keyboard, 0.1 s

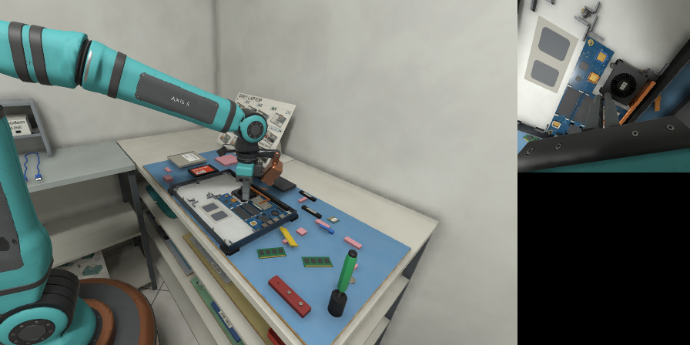R -19 387 636, 0 100 0, 13 0 99, 5. Camera 431, 2 43 90, 100 -5 0

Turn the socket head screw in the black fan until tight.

> e12 x5
